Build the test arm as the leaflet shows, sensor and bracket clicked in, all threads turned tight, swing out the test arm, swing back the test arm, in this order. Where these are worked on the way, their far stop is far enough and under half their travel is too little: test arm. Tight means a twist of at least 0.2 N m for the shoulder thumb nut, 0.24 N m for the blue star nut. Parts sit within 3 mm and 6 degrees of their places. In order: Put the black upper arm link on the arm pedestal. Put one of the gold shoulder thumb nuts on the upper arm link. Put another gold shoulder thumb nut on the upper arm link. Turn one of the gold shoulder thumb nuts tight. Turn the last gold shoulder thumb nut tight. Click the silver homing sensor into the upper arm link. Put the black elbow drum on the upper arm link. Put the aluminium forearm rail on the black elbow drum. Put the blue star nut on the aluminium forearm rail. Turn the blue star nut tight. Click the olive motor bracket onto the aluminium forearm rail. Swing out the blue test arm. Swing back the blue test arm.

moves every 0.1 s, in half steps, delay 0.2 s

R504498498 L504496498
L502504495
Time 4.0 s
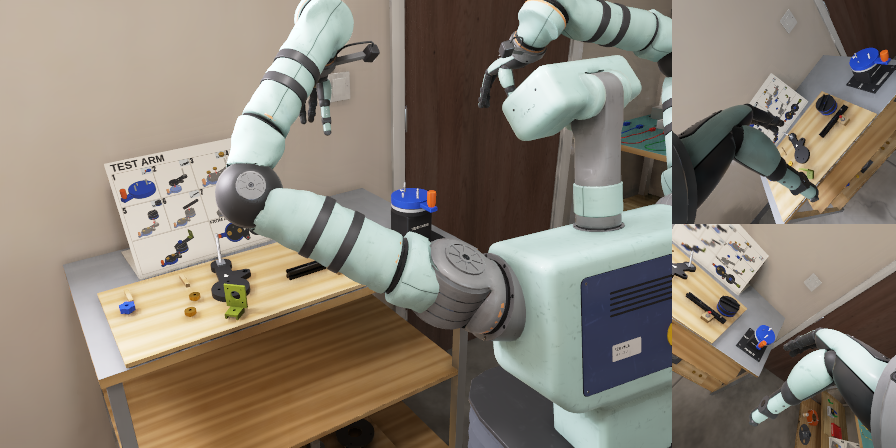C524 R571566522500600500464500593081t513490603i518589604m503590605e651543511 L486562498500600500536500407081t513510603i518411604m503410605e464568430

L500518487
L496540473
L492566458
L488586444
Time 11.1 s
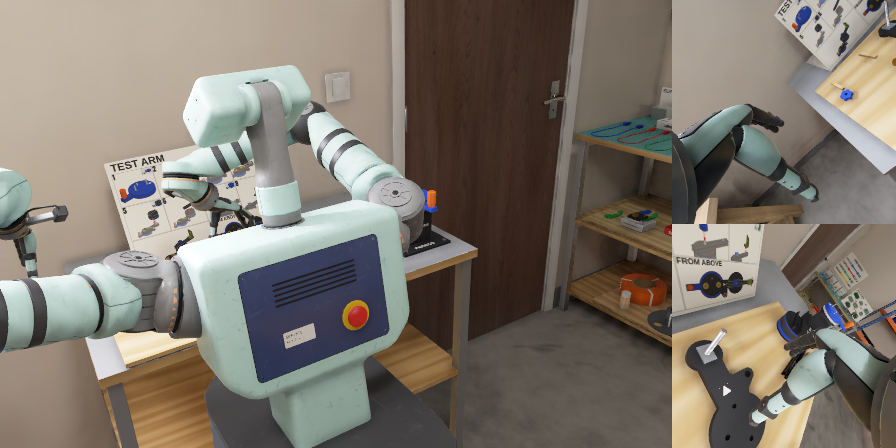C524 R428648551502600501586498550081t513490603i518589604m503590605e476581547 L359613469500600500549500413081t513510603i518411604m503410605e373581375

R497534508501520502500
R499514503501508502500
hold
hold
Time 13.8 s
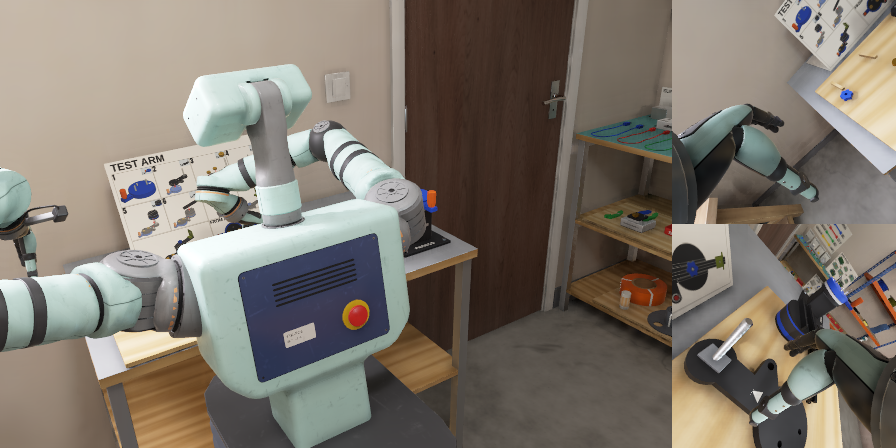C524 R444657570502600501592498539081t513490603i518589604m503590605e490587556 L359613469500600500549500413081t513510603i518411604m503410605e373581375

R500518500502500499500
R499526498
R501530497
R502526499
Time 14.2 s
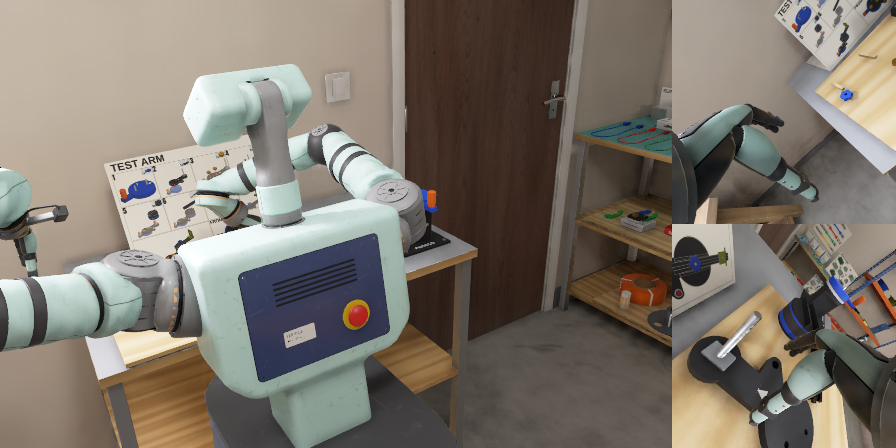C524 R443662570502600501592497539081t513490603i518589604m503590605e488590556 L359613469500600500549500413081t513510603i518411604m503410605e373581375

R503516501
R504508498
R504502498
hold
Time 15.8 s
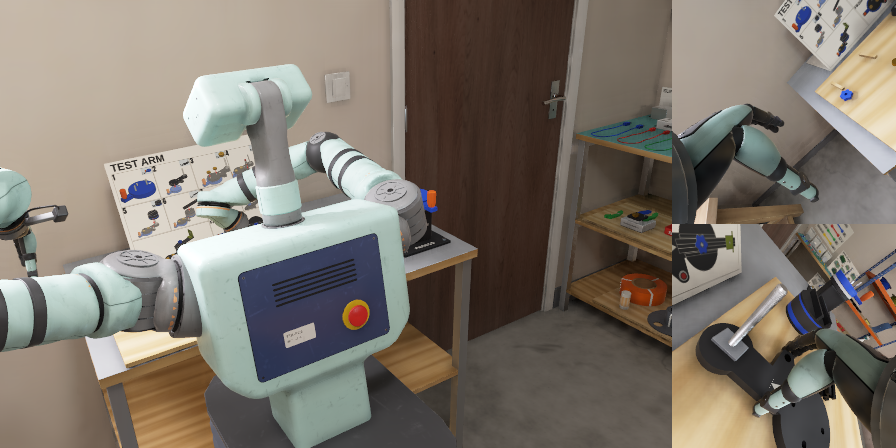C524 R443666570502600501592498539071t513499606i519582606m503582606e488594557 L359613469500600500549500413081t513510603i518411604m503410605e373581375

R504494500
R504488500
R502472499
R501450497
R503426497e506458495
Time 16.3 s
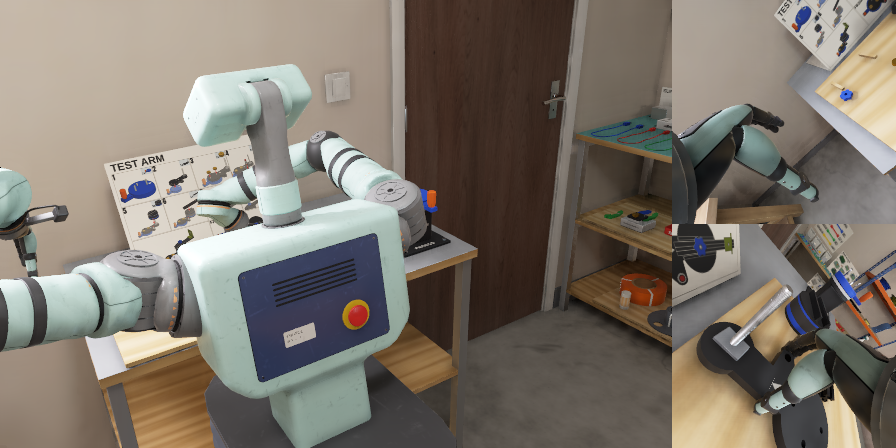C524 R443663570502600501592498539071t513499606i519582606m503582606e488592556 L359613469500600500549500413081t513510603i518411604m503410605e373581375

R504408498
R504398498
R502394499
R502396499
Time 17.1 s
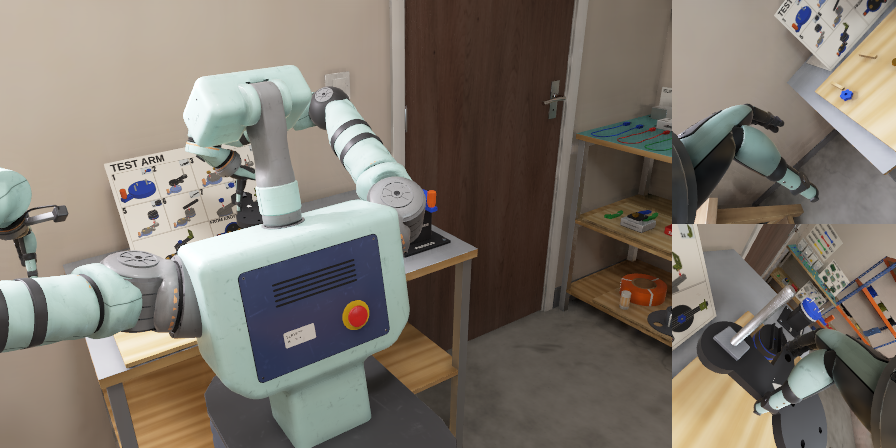C524 R443624569502600501592498539071t512499606i519582606m503582606e492565548 L359613469500600500549500413081t513510603i518411604m503410605e373581375

R503486501
hold
hold
hold
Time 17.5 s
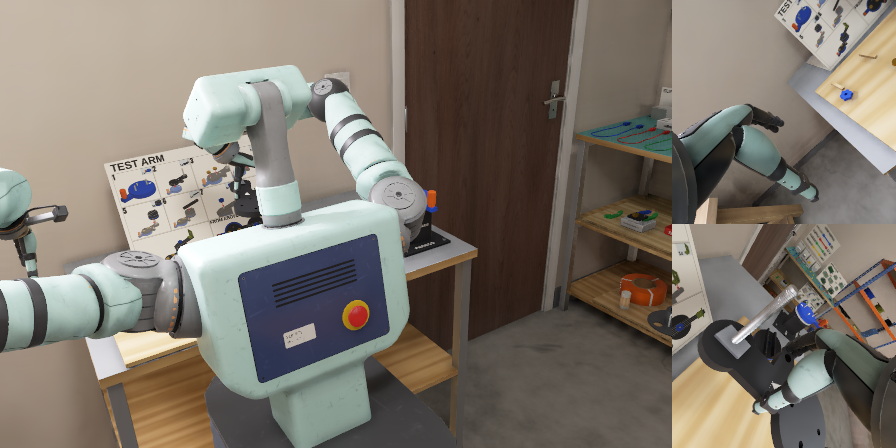C524 R443620570502600501592498539071t514498606i518582606m503582606e492563546 L359613469500600500549500413081t513510603i518411604m503410605e373581375

Rt500532499m502489499
hold
R504498498
hold
R504496498t499532499
hold
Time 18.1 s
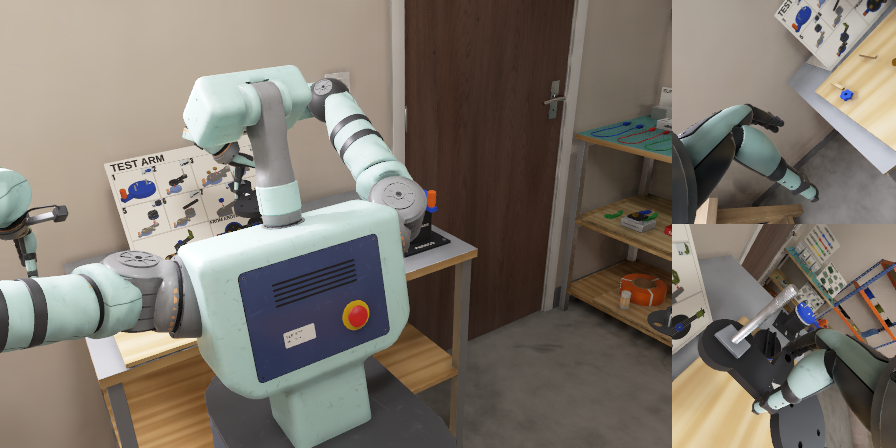C524 R443621570502600501592497539071t514498606i518582606m503582606e492563546 L359613469500600500549500413081t513510603i518411604m503410605e373581375

hold
hold
B499494500
B496484500
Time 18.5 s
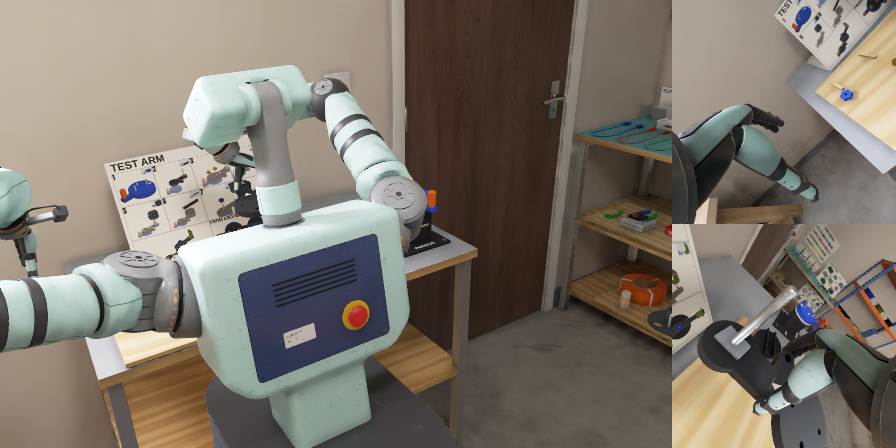C524 R443620569502600501592497539071t513498605i518582606m503582606e492563546 L359613469500600500549500413081t513510603i518411604m503410605e373581375

B494473500
B491463499
B489454499
B488447499
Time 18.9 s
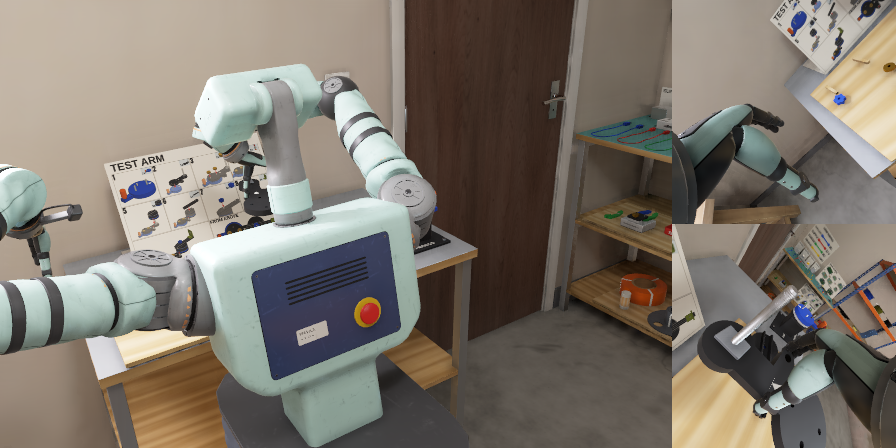C524 R453620573502600501592497539071t513498605i518582606m503582606e504563550 L370613472500600500549500413081t513510603i518411604m503410605e383581379

B486442500
R501498497 B485438500
Rt499532499m502489500 B485436499
B485437499
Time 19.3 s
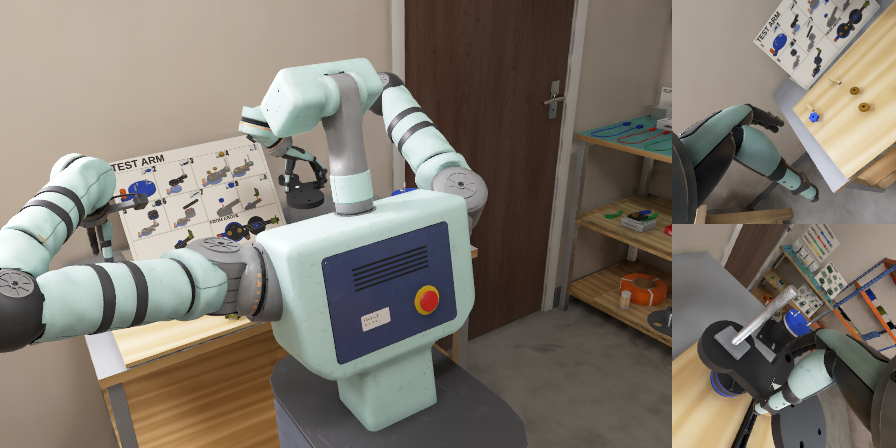C524 R479621580502600501592497539071t513498605i518582606m503582606e528563557 L395613480500600500549500413081t513510603i518411604m503410605e408581386

B486441499
B487446499
B489452499
B491460500
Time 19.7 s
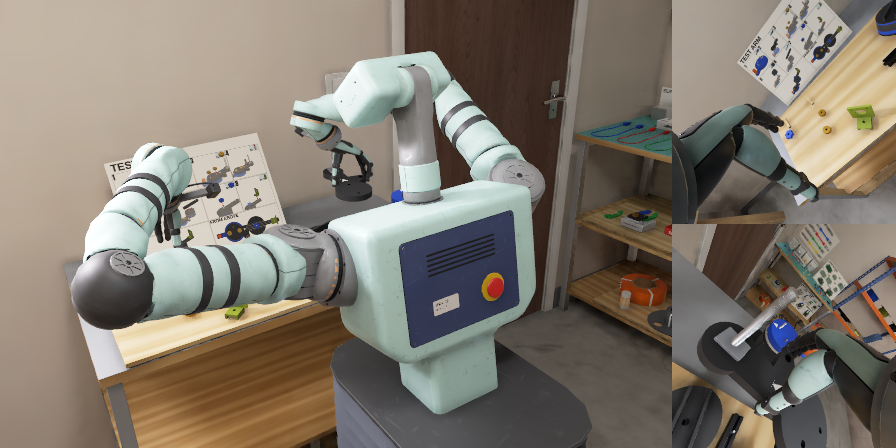C524 R509621588502600501592498538071t511498605i518582606m503582606e554563564 L424613489500600500549500413081t513510603i518411604m503410605e434581393

B493471500
B496482500
Rt502531499 B498492500
hold
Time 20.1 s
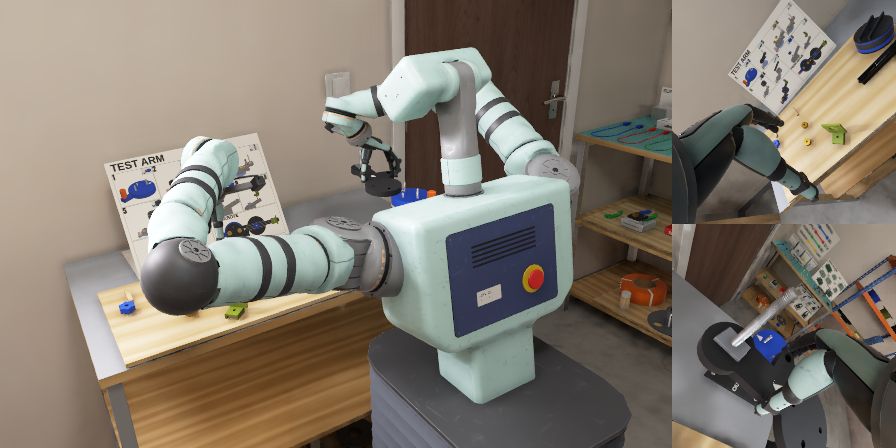C524 R520621592502600501592498538071t511498605i518582606m503582606e567563568 L436612492499600500549500413081t513510603i518411604m503410605e447581398

hold
hold
hold
hold
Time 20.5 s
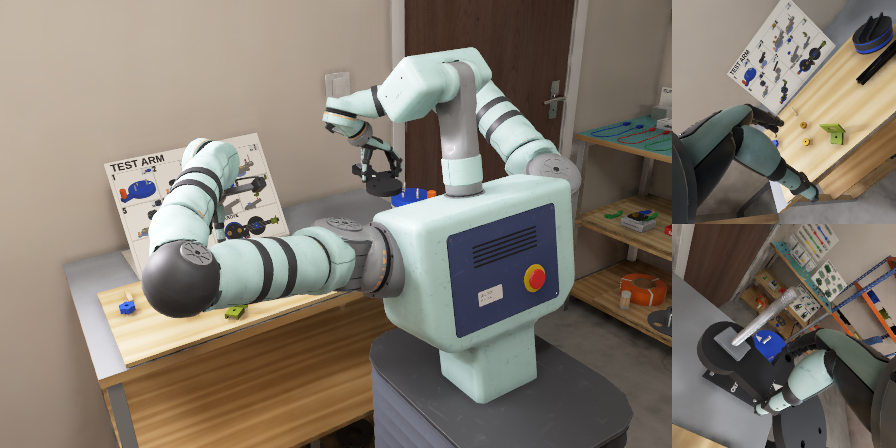C524 R519621591502600501592497538071t512498605i518582606m503582606e568563568 L434613491500600500549500413081t513510603i518411604m503410605e448581397

R514498511500498500500
R521502526500496500500
R538508551500492500500t503531500
R555512572498490501500
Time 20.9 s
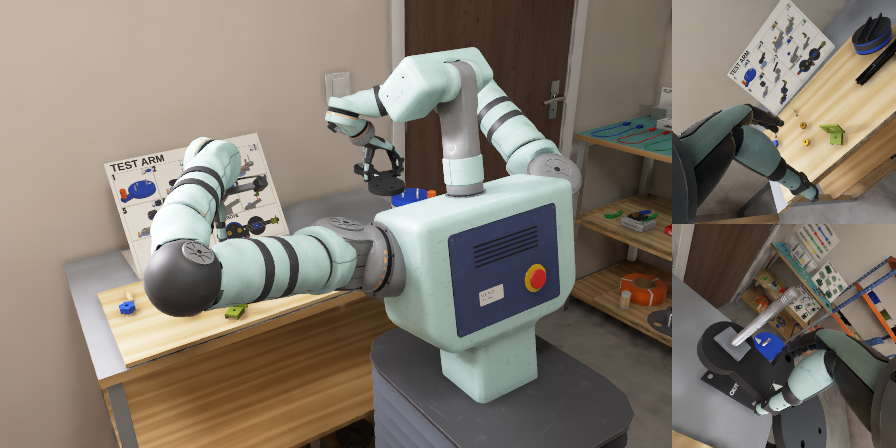C524 R521621594502600501592497540071t512498605i518582606m503582606e569563569 L435613491500600500549500413081t513510603i518411604m503410605e447581397

R563512581499488503500
R561512580501488502500
R546508558500492500500
R528502533500494500500
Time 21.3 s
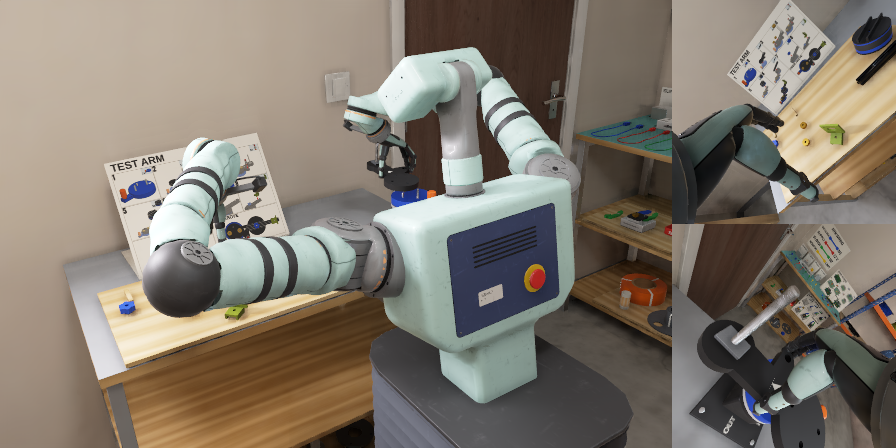C524 R534625612501600501588499548071t513498605i518582606m503582606e580565574 L435613492500600500549500413081t513510603i518411604m503410605e447581397

R513498514
hold
R502496499
hold
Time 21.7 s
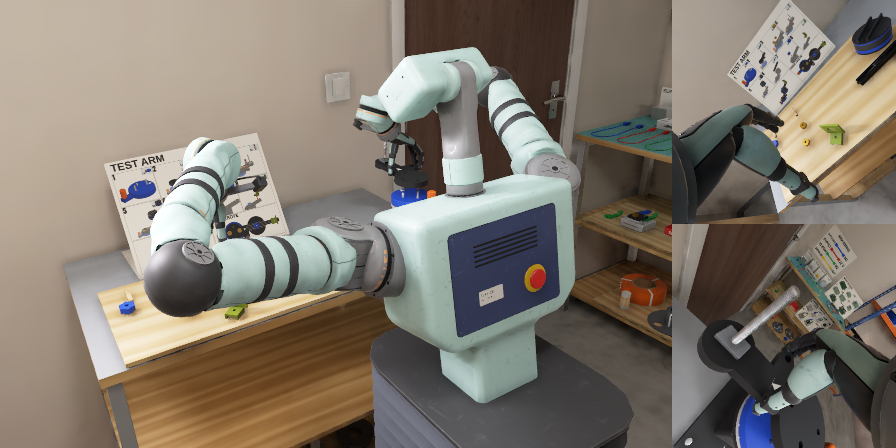C524 R537626616502600501587498550071t513498605i518582606m503582606e583566575 L435613491500600500549500413081t513510603i518411604m503410605e448581397

hold
R502502499497500497500
R500508500492498493500
R500510500495498494500
R502508499497498497500
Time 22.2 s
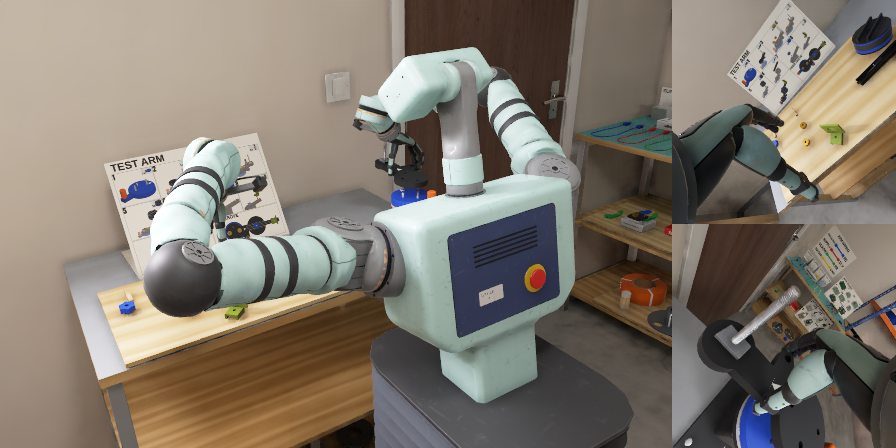C524 R537626616503600499587498550071t513498605i518582606m503582606e581567575 L435613491500600500549500413081t513510603i518411604m503410605e448581397

R504504498497500499500
Rt500531499
R504496498500500500500
R502496499
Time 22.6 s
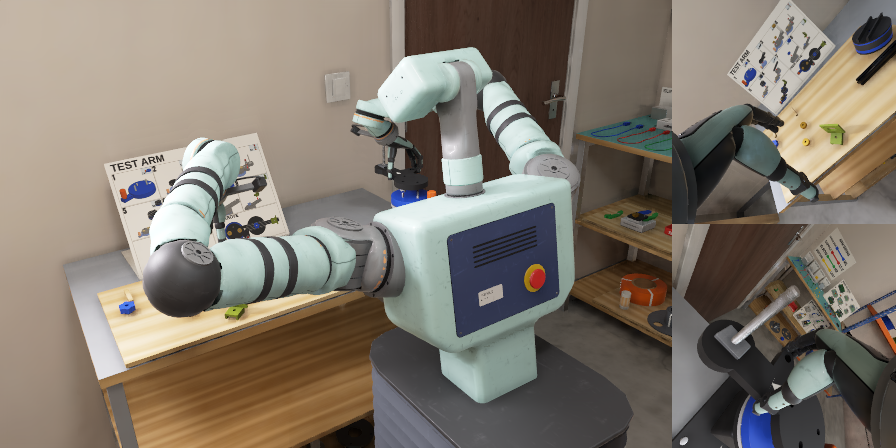C524 R536629616506600496586497551071t513498605i518582606m503582606e580568575 L435613492500600500549500413081t513510603i518411604m503410605e448581397

hold
R501500497
R501502497
R504504498
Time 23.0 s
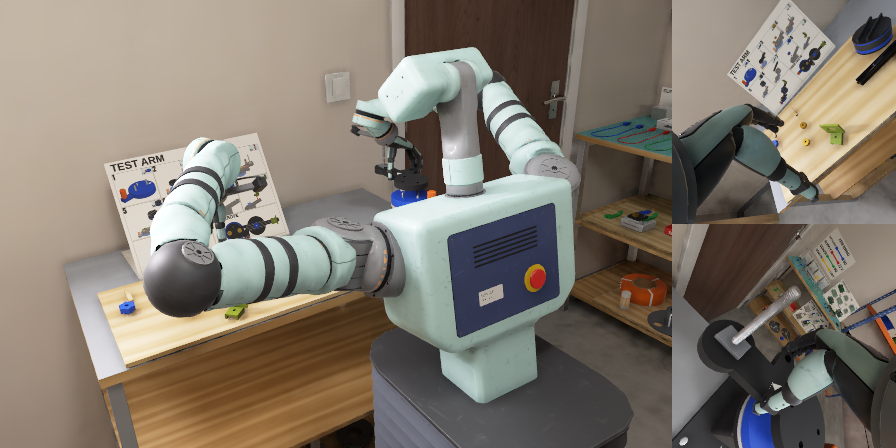C524 R536629616506600496586497551071t513498605i518582606m503582606e580568575 L435613491500600500549500413081t513510603i518411604m503410605e448581397

R504506498
R504508498
R502506499
R502502499
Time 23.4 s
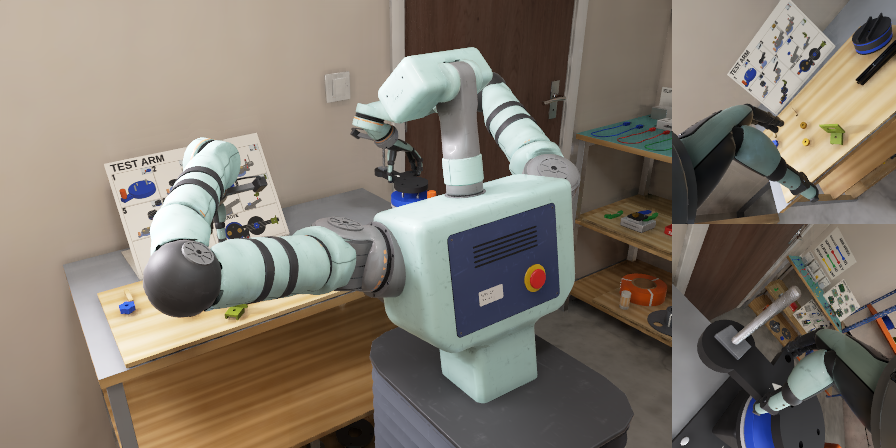C524 R536631616506600496586497551071t513498605i518582606m503582606e580569576 L435613491500600500549500413081t513510603i518411604m503410605e448581397

hold
hold
hold
R504500498
R504506498
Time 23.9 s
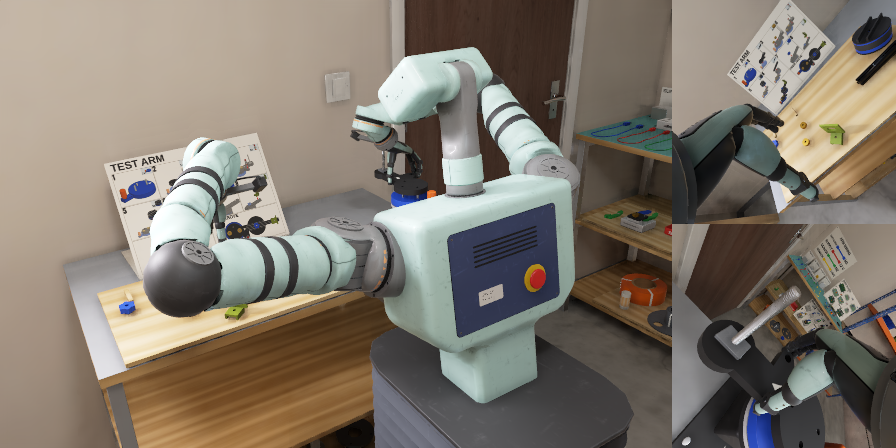C524 R536632616506600496586497551071t513498605i518582606m503582606e579570576 L435613491500600500549500413081t513510603i518411604m503410605e448581397

R504510498
R502512499
R502510499
R504506498
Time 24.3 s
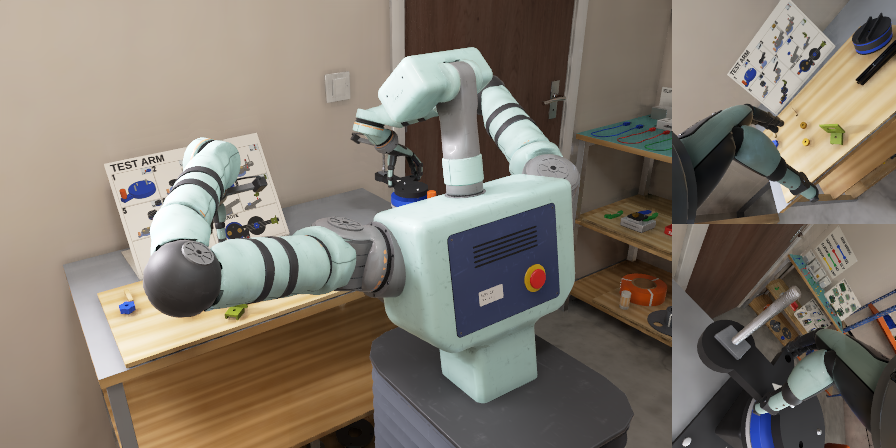C524 R536634616506600496586497551071t513498605i518582606m503582606e579571577 L435613491500600500549500413081t513510603i518411604m503410605e448581397

R504502498
hold
hold
hold
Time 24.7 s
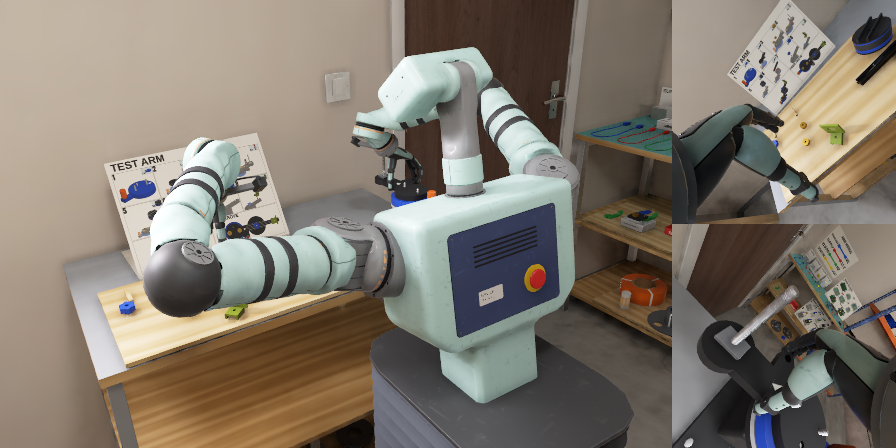C524 R536636616506600496586497551071t513498605i518582606m503582606e579572577 L435613491500600500549500413081t513510603i518411604m503410605e448581397

Li501500500
Lm501500500
Li502500500m502500500
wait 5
R502498499t500515501i499488501m501494500 L498504505500502500500t500495501i500508501m500506500
Rt499500500i500499500m500499500 L491516515500504500500t500489501i500514501m500511500
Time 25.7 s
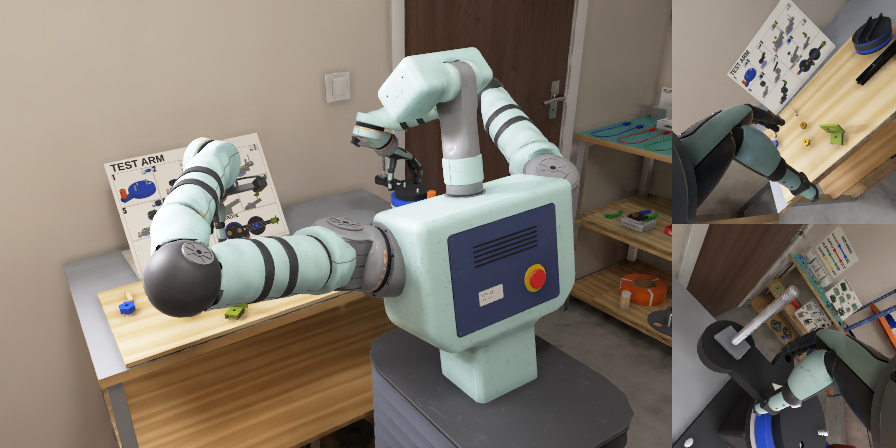C524 R536636616506600496586497551071t513498605i518582606m503582606e579572577 L435613491500600500549500413081t513510603i520411604m505411605e448581397

Rt500499500i500501500m500501500 L481532531500508500500t500488501i500513500m500512500
Rt500499500i500502500m500502500 L471548546500512500500t500488500i500511500m500512500
R502494499i500502500m500503500e499506503 L461564559501516502500t500489500i500511500m500512500
R504490498t500499500i500502500m500503500 L456574568501516502500t500489500i500505500m500512500
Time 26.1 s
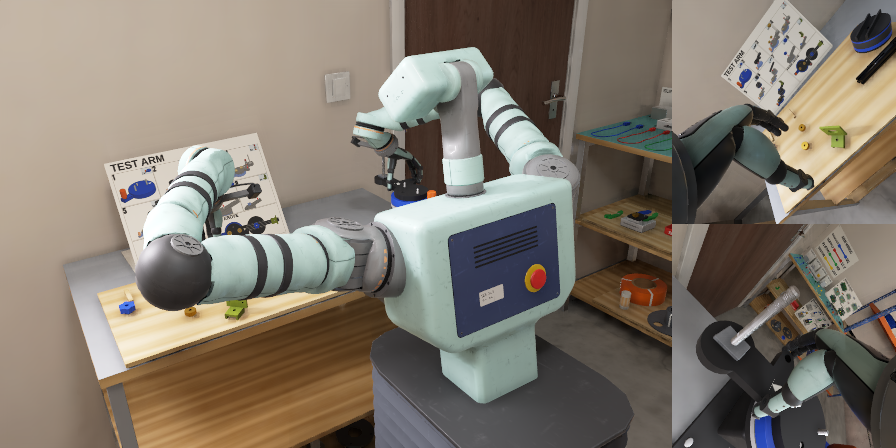C524 R536636616506600496586497551077t512495605i518584605m503583606e579572577 L430620498501600500543499410060t513498605i520427605m505424605e442580403

R505478498500498500500t500496499i500503499m500505500 L455576571501518502500t500495500i500505500m500505500
R511462495500496500500t500495499 L455576571503518501500t500496500m500504500
R527448483500488500500m500503499 L455576571503518501500i500502500
R547438472501476502500i500503499 L455574569501518502500t501484498i499508499m500509498
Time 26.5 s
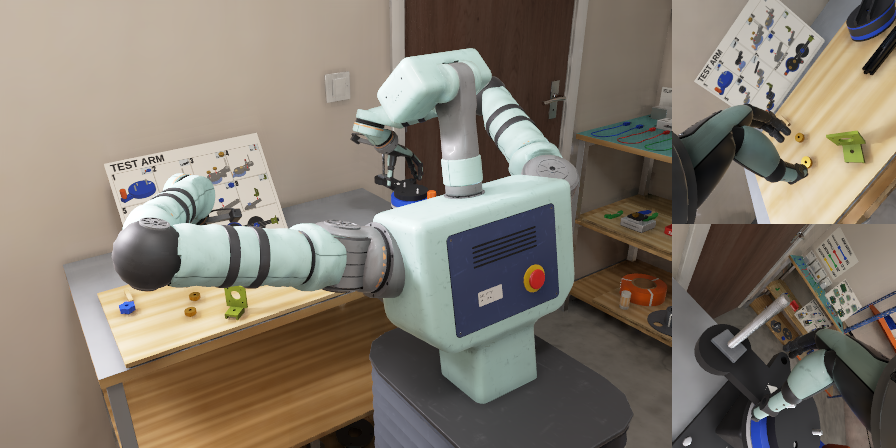C524 R537632615506600496585497552081t512492604i518586605m503588606e581570576 L420638514501600499531499405042t513489605i520434605m505434605e430582419

R567434459501464502500 L460566562502516504500t500499500i500501500m500501500
R584434448501456502500 L469556554503514503500t500502500
R595436443499450503500 L479536536m500496501
R599438442499448503500 L488520521501504502500e490508535
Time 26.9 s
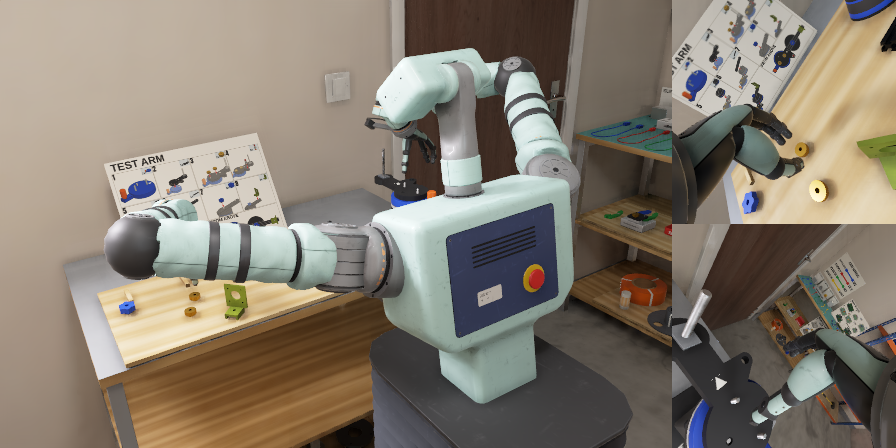C524 R552616606505600500566497575081t512490603i518588605m503589605e602559571 L410655529501600500518499402035t513484604i520437605m505437605e422587435

R598438440498448501500 L495508509
R598438440498448501500
R596438441496448502500e634570447
R592440442496448502500e615594454
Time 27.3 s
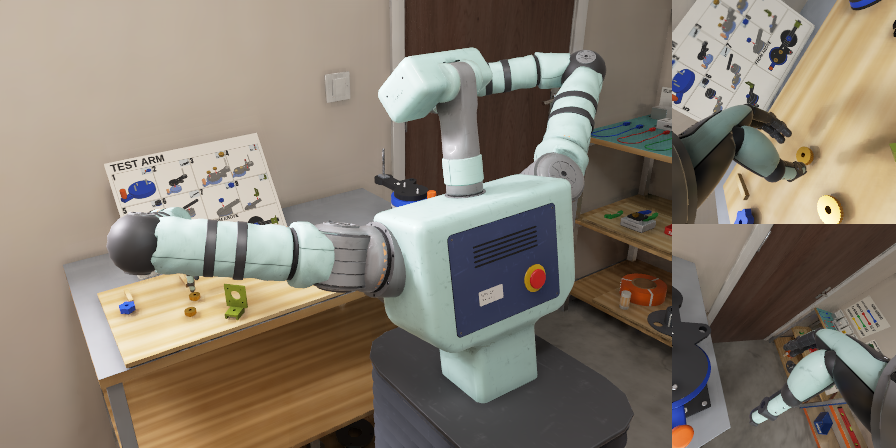C524 R573603592502600501531498595081t512490603i518589604m503589605e635561558 L409657531500600500517500401038t513486604i520436605m505435605e420588439

R587446449498454501500
R575454457498460501500
R553466467497472499500
R532478479497484499500e519520478
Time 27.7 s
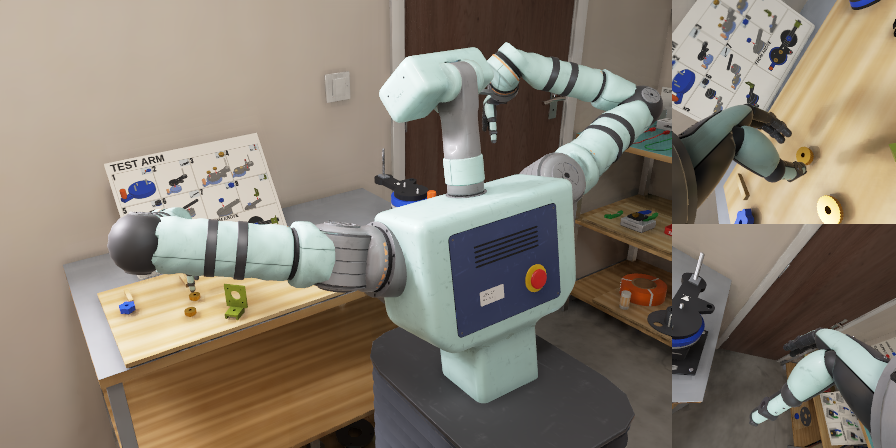C524 R590593582499600501498499600081t512490603i518589604m503589605e656580547 L409657531500600500517500401038t513486604i520436605m505435605e420588439

R516486491497492499500
R505494498
hold
L502496499
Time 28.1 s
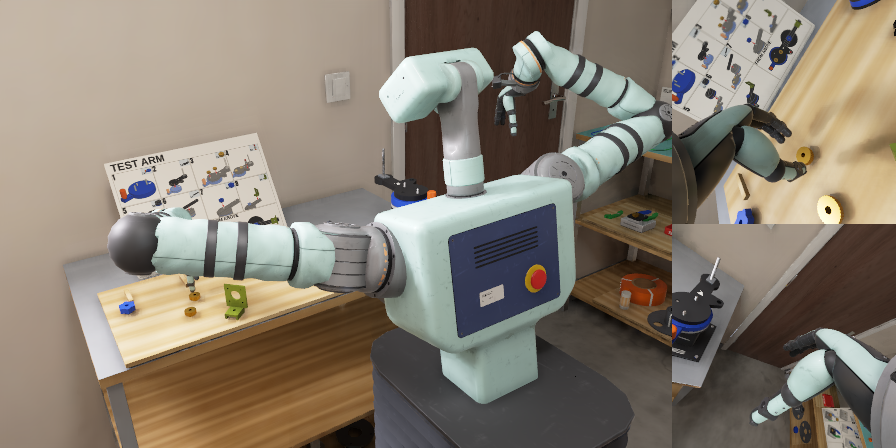C524 R593591580500600500493500600081t512490603i518589604m503589605e659583544 L409657531500600500517500401038t513486604i520436605m505435605e420588439

L502498499
L502504499
L499514498
L499526498503502501500
L502536499
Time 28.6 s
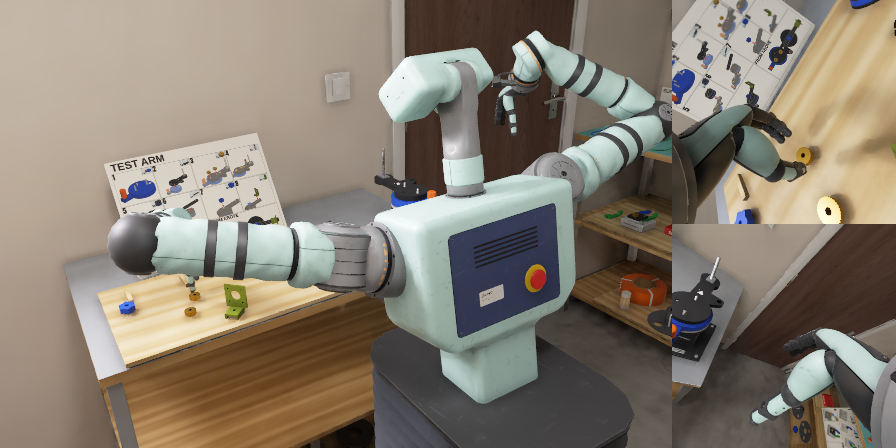C524 R593591580500600500493500600081t512490603i518589604m503589605e659582544 L409658531500600500517500401038t513486604i520436605m505435605e420589440

L502530499500500500500
L501516497
L501506497
hold
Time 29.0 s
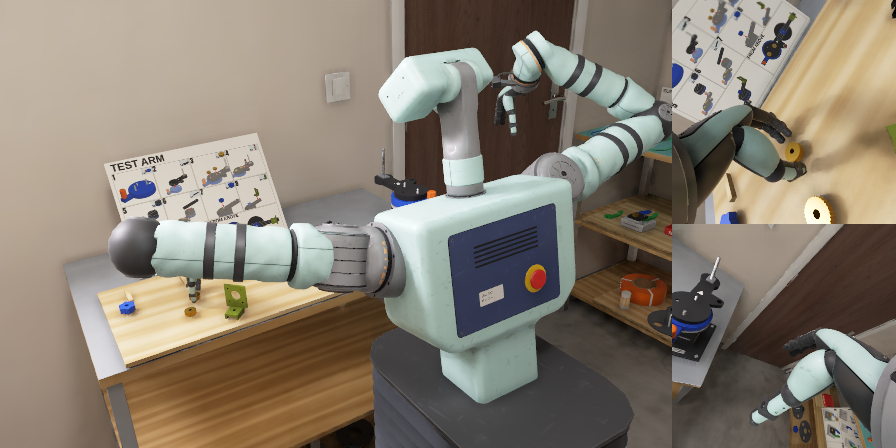C524 R592591580500600500493500600081t512490603i518589604m503589605e659582544 L409665531500600500516500401038t513486604i520436605m505435605e419591441

hold
hold
Lt500494500i500505500m500505500
hold
Li500505500m500505500
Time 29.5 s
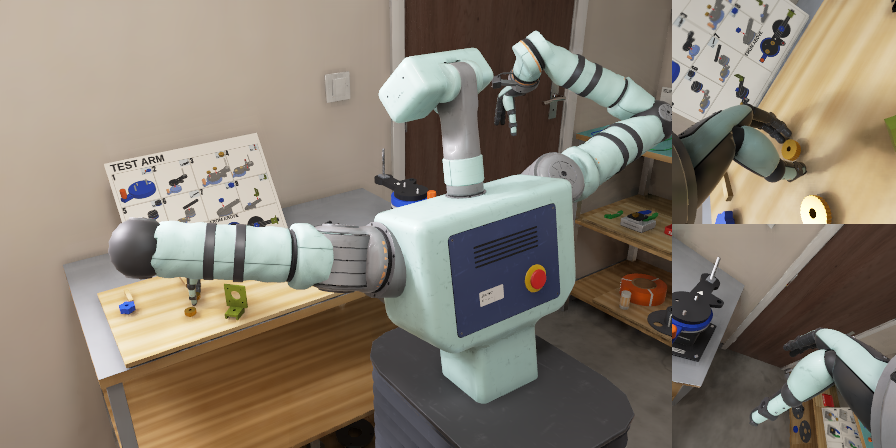C524 R593591580500600500493500600081t512490603i518589604m503589605e659582544 L409665531500600500516500401036t513485604i520437605m505436605e419591441

Lt500496500i500505500m500505500
Lt500496500m500505500
Lt500490498i500505499m500505498
L502492499t500499500i500501500m500501500
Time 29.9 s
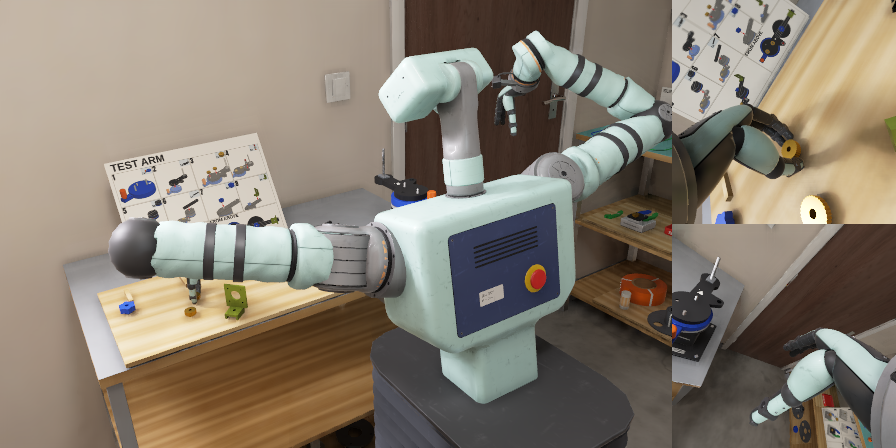C524 R593591580500600500493500600081t512490603i518589604m503589605e659582544 L409665531500600500516500401023t513479605i520444605m505443605e419591441

L502484499t500494499i500504499m500503499
L507472501t501487496i499508498m500507498
L516460506500502500500t502482494i499510497m500509497
L535454519500504500500t501486496i499507498m500506498
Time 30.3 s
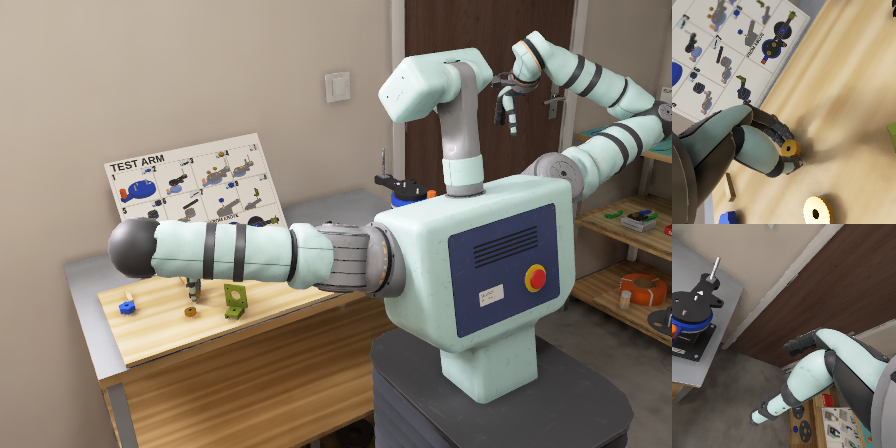C524 R592591580500600500493500600081t512490603i518589604m503589605e659582544 L410661532500600500516500401018t513476604i520445605m505446605e420590440

L554454532500508500500t501490497
L575460545500512500500t500493499i499505499m500504499
L594464556500516500500t500496499i499504499m500503499
L602468559500516500500t500497499i499503499m500502499
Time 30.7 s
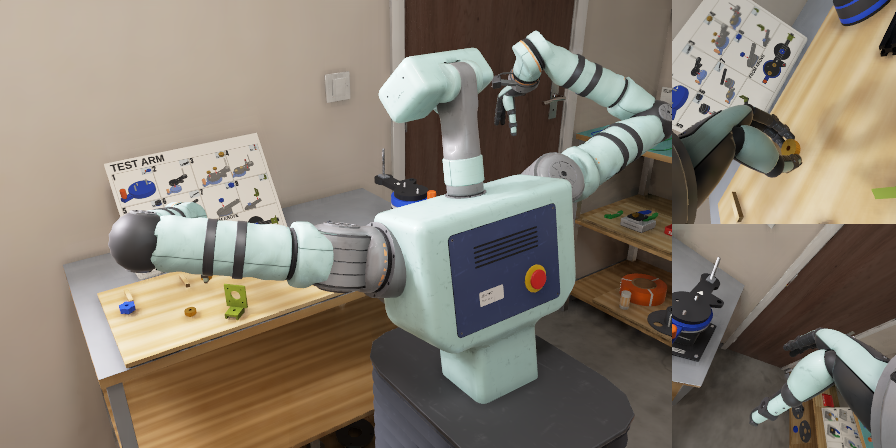C524 R593591580500600500493500600081t512490603i518589604m503589605e659582544 L421653538500600500511500401018t513476604i520445605m506446605e420589444

L604470558500516500500i499502500m500501500e500492572
L602470559500516500500t501497500i500501500
L602470559500516500500t501498500
L604470558501516497500
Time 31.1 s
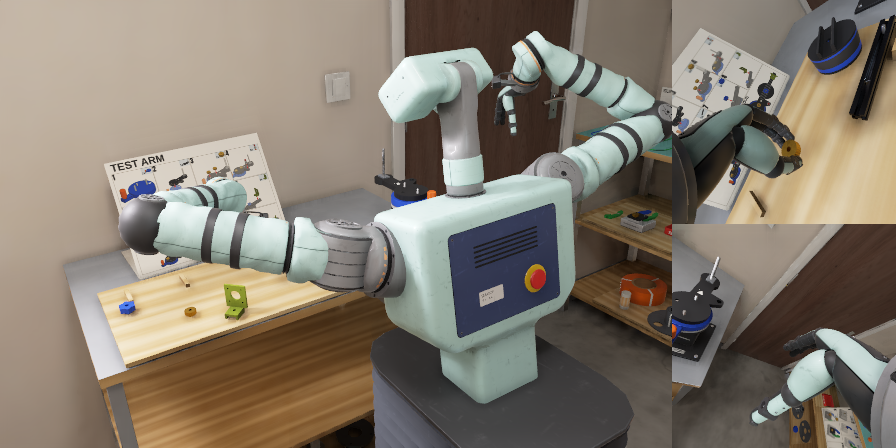C524 R593591580500600500493500600081t512490603i518589604m503589605e659582544 L443647552499600500498500400020t513477604i520445606m506445605e420587460

L602470559502516499500m500501500
L601470557502516499500t500498500
L601470557502518499500e536488589
L601470557502518499500t500499500i499501500e545486589
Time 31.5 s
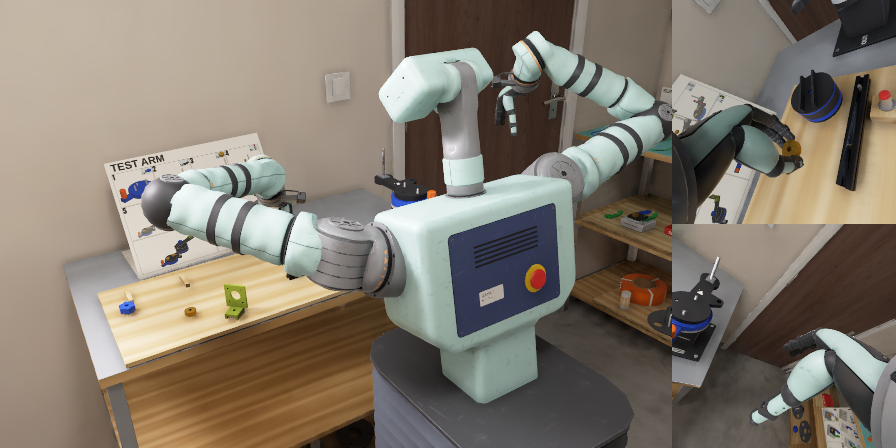C524 R593591581500600500493500600081t512490603i518589604m503589605e659582544 L466641565500600500486500401020t513478605i520445605m506445606e424586479

L602470559502516499500
L602470559502516499500
L601470557502516499500m500500499
L599470558502516499500
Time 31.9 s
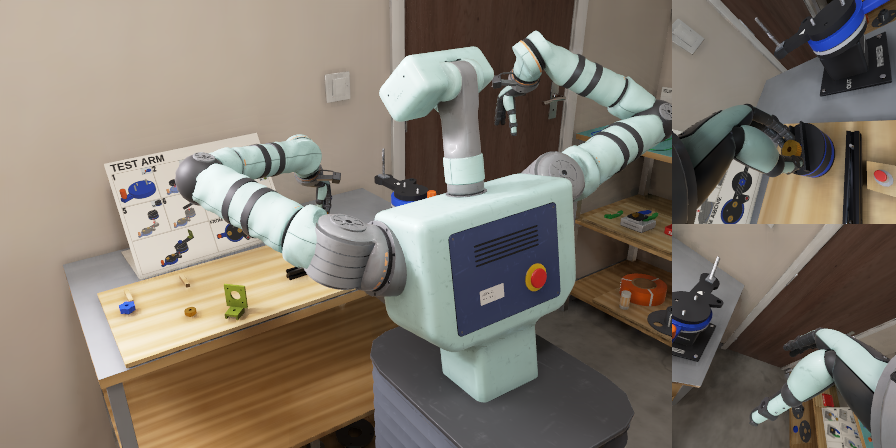C524 R593591580500600500493500600081t512490603i518589604m503589605e659582544 L488635578500600500473500404020t513478605i520445606m506446606e436583498

L599470558502516499500
L599470558502516499500
L599470558502516499500
L598472556502516499500
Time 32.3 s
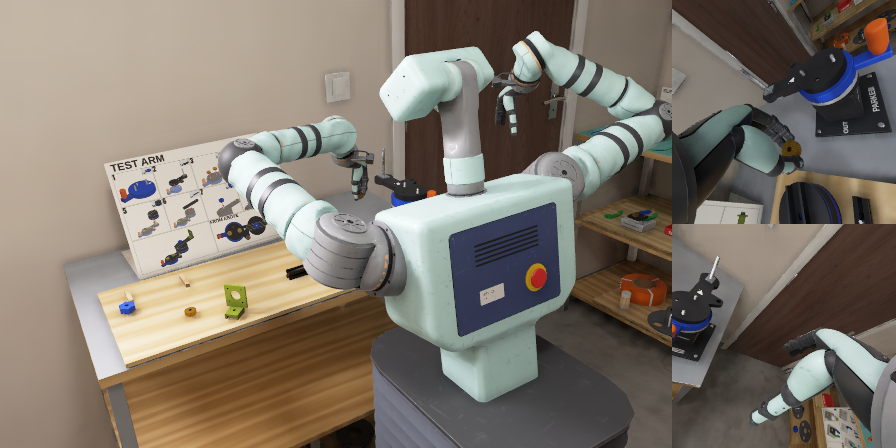C524 R593591581500600500493500600081t512490603i518589604m503589605e659582544 L514629593500600499460499408021t513478605i520445606m506445605e453583514

L592474553504514498500
L575482545504512500500
L557492533504508500500
L533500520504504498500
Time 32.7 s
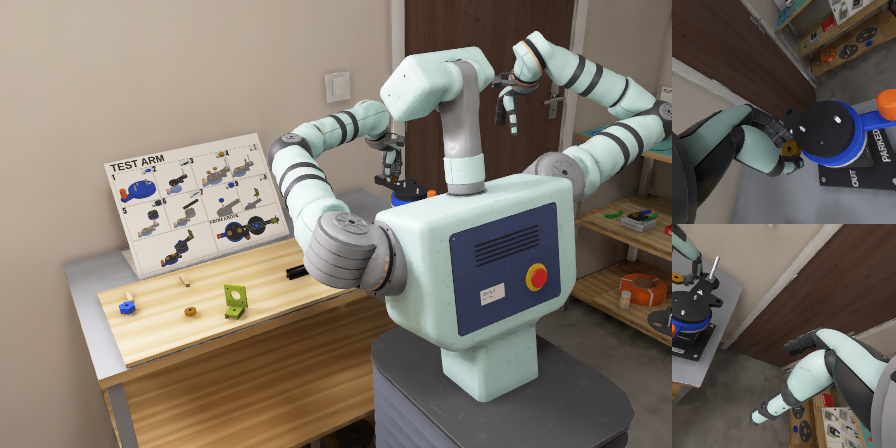C524 R593591581500600500493500600081t512490603i518589604m503589605e659582544 L532625603500600499452499413021t513478605i520445606m506445605e475586525

L513502509502502499500
L501500502502502499500
hold
hold
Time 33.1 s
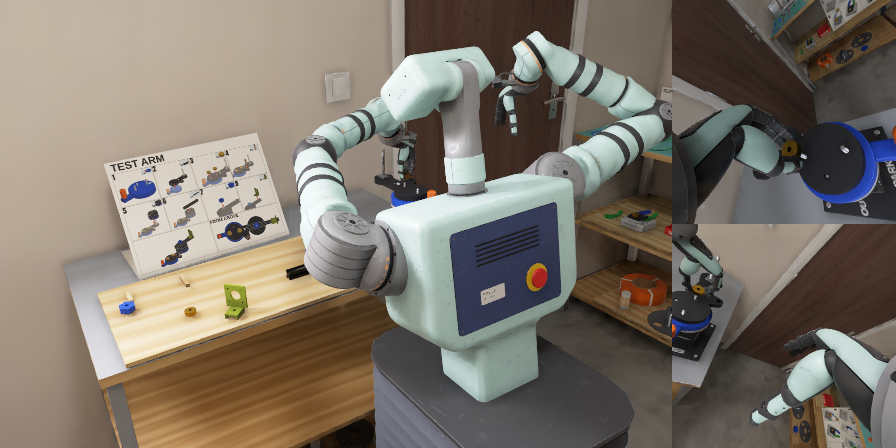C524 R593591581500600500493500600081t512490603i518589604m503589605e659582544 L537626606500600499449499414021t513478605i520445606m506445605e482588526

hold
hold
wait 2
L496498495
hold
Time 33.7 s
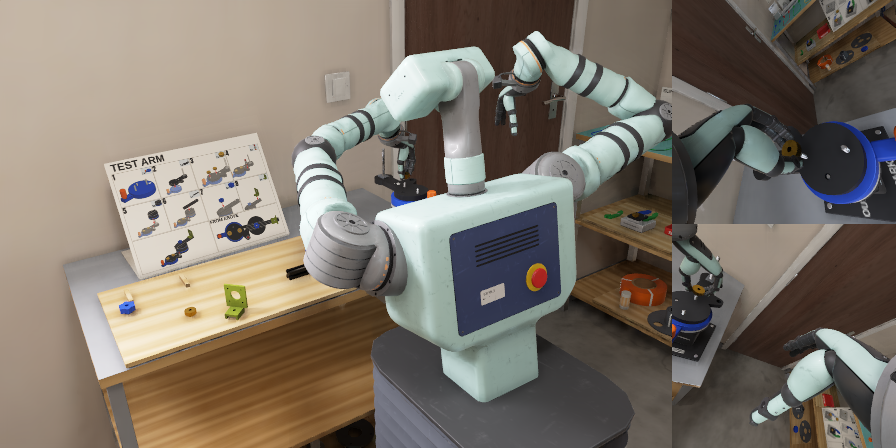C524 R593591581500600500493500600081t512490603i518589604m503589605e659582544 L536626606500600500449500414021t513478605i520445606m506445605e482588526

hold
hold
L500500496
L501504493499500498500
L499506494
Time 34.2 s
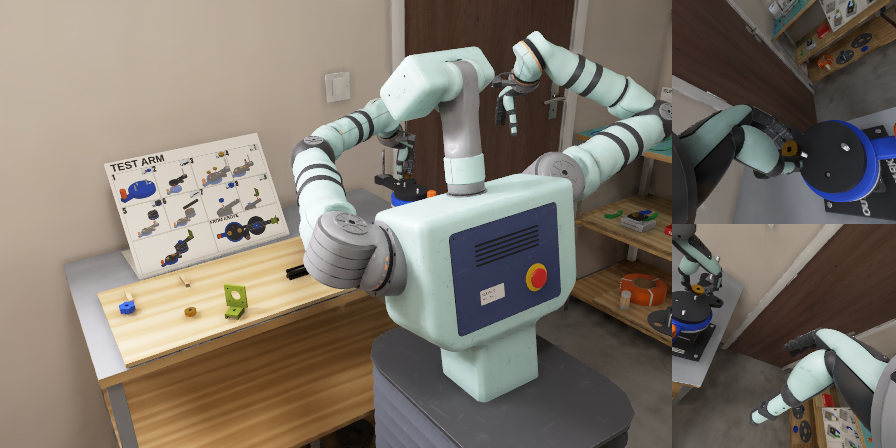C524 R593591581500600500493500600081t512490603i518589604m503589605e659582544 L536626606500600500449500414021t513478605i520445606m506445605e481588526

L498506496
hold
hold
hold
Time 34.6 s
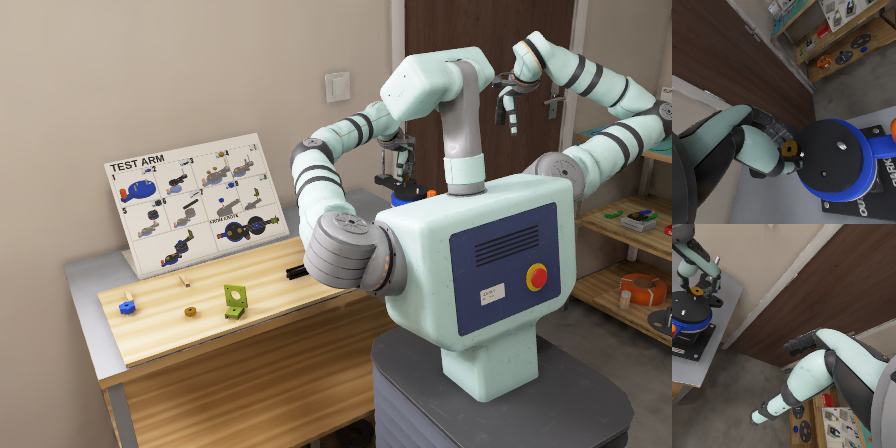C524 R593591581500600500493500600081t512490603i518589604m503589605e659582544 L536628606501600499449500414021t513478605i520445606m506445605e480589527

L500498496497500499500
L501502497
L499506498499500498500
L498508496
